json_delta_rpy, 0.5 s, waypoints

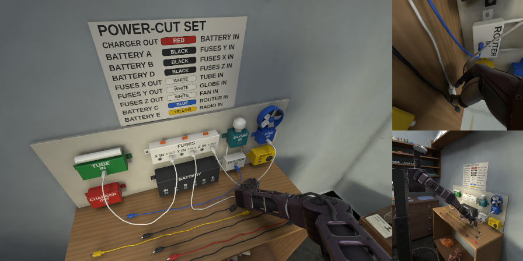R 552 -333 816, -2 -64 -76, 100 -3 0, 9, tips 13 24 104, 13 55 105, 5 37 62, -8 34 55, -18 33 50. Base. Head -8 38. Camera 137 -15 1518, 78 -11 -61, -14 -99 0

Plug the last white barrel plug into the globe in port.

{"arm": {"position": {"x": -0.4, "y": 0.2, "z": -3.2}, "rotation": {"roll": 0.0, "pitch": 0.0, "yaw": 0.1}, "grip": 0.00, "thumb": {"thumb_x": 0.1, "thumb_y": 8.4, "thumb_z": -0.4}, "index": {"index_x": 1.2, "index_y": -6.7, "index_z": 0.1}, "middle": {"middle_x": -0.1, "middle_y": 0.3, "middle_z": -0.2}, "ring": {"ring_x": -0.1, "ring_y": 0.5, "ring_z": -0.6}, "little": {"little_x": 0.6, "little_y": 0.0, "little_z": -0.6}}, "base": {"forward": 0.0, "left": -0.1, "turn_left": 0.0}}
